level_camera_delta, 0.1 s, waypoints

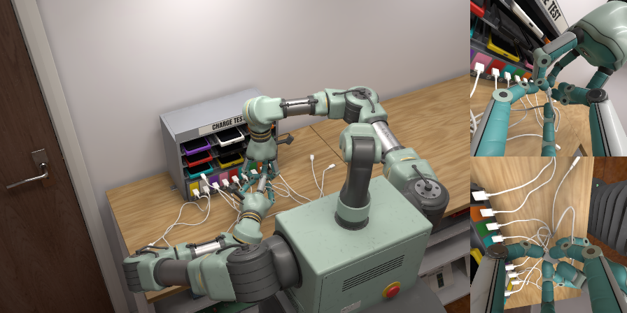R 47 1101 1161, 4 100 -8, -20 -7 -98, 13, tips 0 -18 132, 9 4 134, -15 6 133. L 42 1098 1140, 22 3 97, 25 -97 -3, 36, tips 0 26 147, 23 -13 147, -22 -13 146. Base. Camera 1253, -2 66 75, 100 3 0

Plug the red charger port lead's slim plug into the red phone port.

R500501500500500500487t500503498i493498497m506498497 L498499483492497480499t500501500i499501499m500500500 B500500500
